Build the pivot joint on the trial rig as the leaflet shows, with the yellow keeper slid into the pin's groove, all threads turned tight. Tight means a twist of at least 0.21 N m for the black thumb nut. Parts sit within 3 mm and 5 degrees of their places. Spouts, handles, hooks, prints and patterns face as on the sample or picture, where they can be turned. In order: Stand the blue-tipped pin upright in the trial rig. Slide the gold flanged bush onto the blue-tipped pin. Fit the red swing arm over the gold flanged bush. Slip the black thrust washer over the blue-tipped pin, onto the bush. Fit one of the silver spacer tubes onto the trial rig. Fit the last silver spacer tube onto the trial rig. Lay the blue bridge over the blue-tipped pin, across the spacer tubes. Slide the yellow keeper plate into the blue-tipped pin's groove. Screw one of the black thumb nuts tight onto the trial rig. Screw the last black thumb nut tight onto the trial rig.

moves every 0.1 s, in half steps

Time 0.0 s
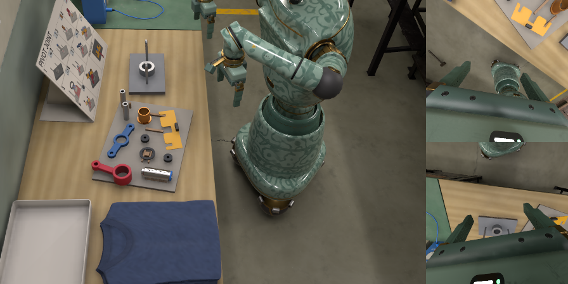C550 R512787624501600500540500408110e499746693 L532774527500600501459500591110e598735503

R502498500 L502498500
B501501500
B502502499
R500500500 L500500500 B504505498
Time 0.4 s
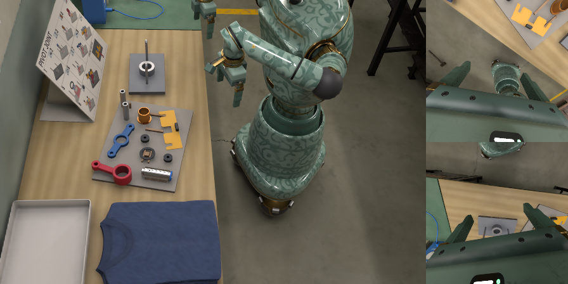C550 R512787624501600500540500408110e499746693 L531774526500600501459500591110e598735502

B505507496
B507510495
B510512494
B512515494
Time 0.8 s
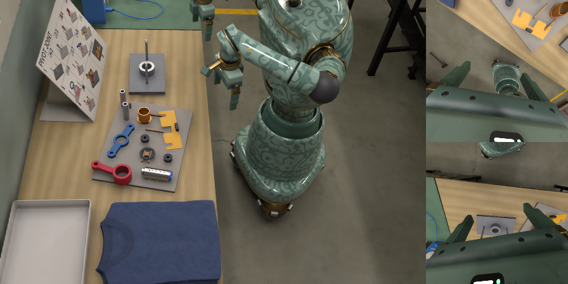C550 R511787620501600500538500408110e499746690 L528774523500600500461500592110e595735498

B513517493
B514519491
B516521490
B518523489
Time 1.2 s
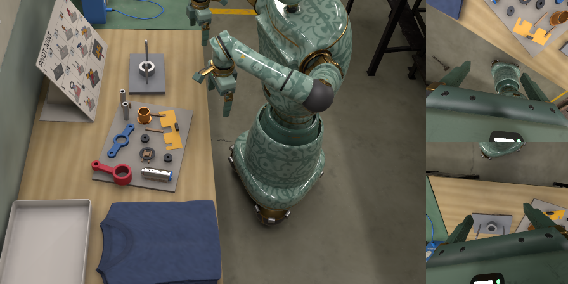C550 R508787613501600500536500407110e498746683 L523774515500600500463500593110e589735489

B520525489
B521526488
B522527488
B522528487
